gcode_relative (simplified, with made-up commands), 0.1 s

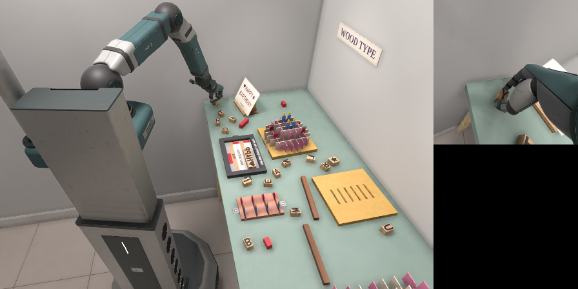R 643 -242 29, 13 11 -99, 80 -59 4, 14, tips 15 26 124, 15 67 125, 7 44 66. Base. Camera -608 -423 824, 74 11 -66, 11 -99 -5

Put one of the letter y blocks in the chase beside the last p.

G91 G1 X-12.7 Y-11.9 Z6.5 A0.0 B0.0 C-1.7 S0.5
M100 (middle) 0.0 0.0 -1.2
